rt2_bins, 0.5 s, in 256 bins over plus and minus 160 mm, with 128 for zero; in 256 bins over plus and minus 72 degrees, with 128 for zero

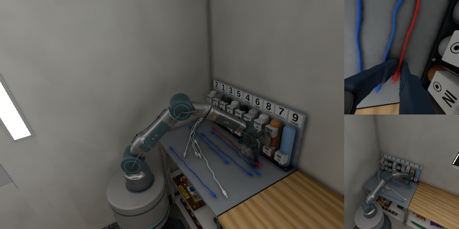R 668 -267 22, 27 -4 -96, 96 -9 27, 12. Base. Camera -54 -887 867, 33 82 -48, 89 -43 -13

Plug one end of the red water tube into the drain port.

0 99 52 193 123 137 133 229 128 128 128
